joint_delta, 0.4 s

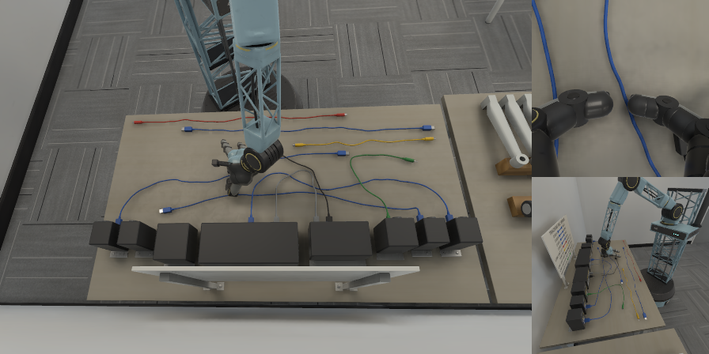R joints 17 60 -6 102 142 -38 46, 548 -340 12, -37 -36 -86, -82 56 12, 14, tips 0 -20 158, 30 118 163, 0 17 159, -30 120 161. Torso joints 569. Base. Camera 992 -383 976, -36 14 -92, 53 85 -7

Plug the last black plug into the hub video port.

R495496497505498504507508t500496500i500506494m500505501r500505496 B500500500
